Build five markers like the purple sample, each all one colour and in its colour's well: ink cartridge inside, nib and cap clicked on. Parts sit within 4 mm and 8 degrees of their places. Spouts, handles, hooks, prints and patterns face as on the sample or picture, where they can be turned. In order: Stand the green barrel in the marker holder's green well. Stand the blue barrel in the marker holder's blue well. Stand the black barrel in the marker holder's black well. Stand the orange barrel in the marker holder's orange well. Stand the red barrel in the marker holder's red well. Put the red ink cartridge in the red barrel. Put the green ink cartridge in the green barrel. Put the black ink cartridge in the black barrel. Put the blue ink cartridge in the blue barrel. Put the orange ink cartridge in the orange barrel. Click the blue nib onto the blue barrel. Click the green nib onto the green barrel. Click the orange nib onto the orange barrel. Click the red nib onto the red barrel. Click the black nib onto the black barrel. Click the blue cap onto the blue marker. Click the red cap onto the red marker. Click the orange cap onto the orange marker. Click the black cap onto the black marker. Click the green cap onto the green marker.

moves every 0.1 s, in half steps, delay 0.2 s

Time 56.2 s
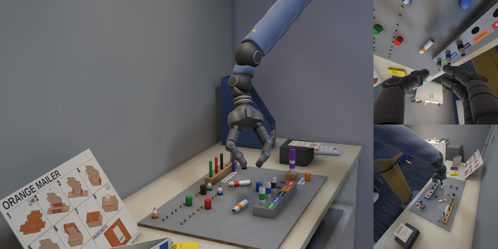C514 R552616601507583444598505520029t500473676i515525678m485525678e624470686

R485496477520412545500e448468451
R485496477520412541500e462500470
R485496477522410535500e471536488
R487496479522408531500e470552490
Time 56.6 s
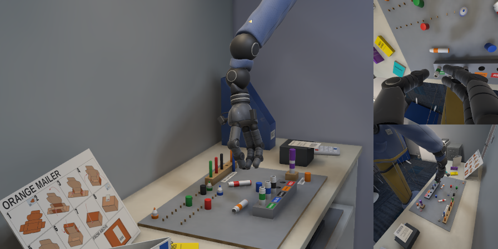C514 R548616597506592462557528577029t500473676i515525678m485525678e613462676

R485498479523404525500e465560486
R485500477523404521500e457554476
R483516475523404517500e439524449
R485538475523406511500
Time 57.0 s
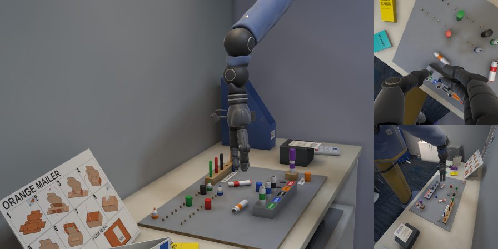C514 R543616593505599485477516596029t500473676i515525678m485525678e604473672

R489560479522418507500
R493574484516438503500
R496564492510462501500
R500542496506482502500
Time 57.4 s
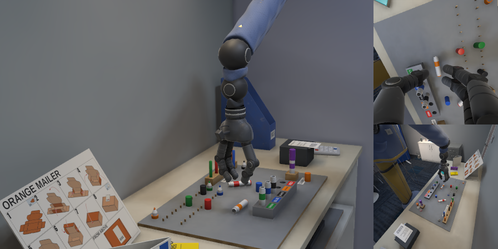C514 R541627590504600501429502570029t500473676i515525678m485525678e591473660

R502518498502494502500
hold
hold
R500498496
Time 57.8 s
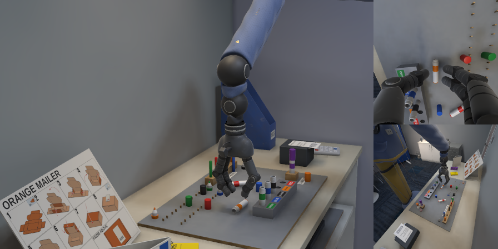C514 R540635590503600504420500560029t500473676i515525678m485525678e585478653

hold
R502512498
R506526500500498500500
R506536500e490526491
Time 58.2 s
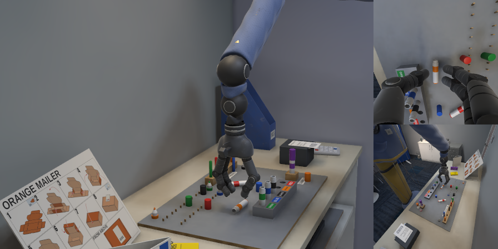C514 R540636589503600504420500560029t500473676i515525678m485525678e585478653

R504538500t500502500i500498500m500498500e490526491
R502532498e492522494
R502526498e492518492
R502516498t500501500e494512494
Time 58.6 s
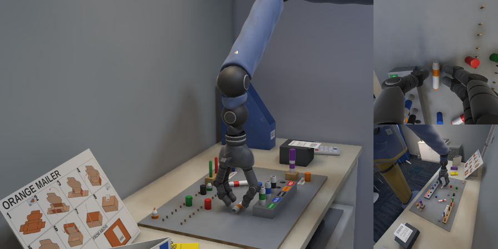C514 R540645590503600504419500559027t500475676i515524678m485524678e583484651

R502506498t500504499i500497499m500497499e496508496
R502500496t500501500i500499500m500499500
Rt500503499i500498499m500498499
Rt500505499i500495499m500496499
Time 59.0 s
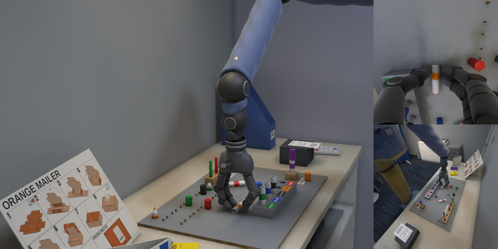C514 R540647590503600505419500559023t500477676i515523678m485523677e582485650

Rt500504499i500496499m500497499
Rt500504499i500495499m500497499
Rt500504499i500495500m500496500
hold
